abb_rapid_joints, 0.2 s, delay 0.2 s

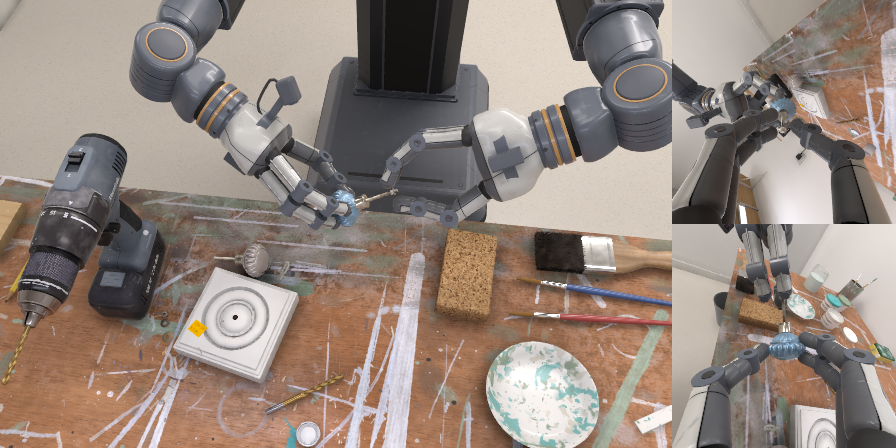R joints 6 89 174 62 -75 -26, 725 -34 127, 34 82 -46, 87 -9 48, 30, tips 0 -24 145, 12 24 146, -12 23 146. L joints 7 91 206 64 -87 -131, 715 35 149, 18 -88 -43, 61 44 -66, 13, tips 0 16 146, 12 -14 147, -12 -14 147. Torso joints 519. Camera 1081 48 660, -52 -13 -85, -15 99 -6
T_ROB_R: MoveAbsJ [6.2,89.2,174.5,61.7,-75.1,-25.6], vmax, fine, tool0;
T_ROB_R: g_MoveTo 30.2;
T_ROB_R: Set_thumb [0.0,-24.1,144.6];
T_ROB_R: Set_index [11.5,23.9,146.0];
T_ROB_R: Set_middle [-11.5,22.6,146.0];
T_ROB_L: MoveAbsJ [7.4,90.7,206.1,64.3,-86.8,-131.0], vmax, fine, tool0;
T_ROB_L: g_MoveTo 12.8;
T_ROB_L: Set_thumb [0.0,15.6,145.5];
T_ROB_L: Set_index [11.5,-14.3,146.6];
T_ROB_L: Set_middle [-11.5,-14.4,146.5];
Set_torso [519.4];

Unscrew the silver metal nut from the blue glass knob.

T_ROB_R: g_MoveTo 15.3;
T_ROB_R: Set_thumb [0.0,4.1,132.5];
T_ROB_R: Set_index [11.5,-1.0,136.1];
T_ROB_R: Set_middle [-11.5,-4.2,134.1];
T_ROB_L: MoveAbsJ [7.6,90.4,210.4,64.5,-86.9,-170.0], vmax, fine, tool0;
T_ROB_L: g_MoveTo 12.7;
T_ROB_L: Set_thumb [0.0,15.2,145.6];
T_ROB_L: Set_index [11.5,-14.2,146.4];
T_ROB_L: Set_middle [-11.5,-15.0,146.5];
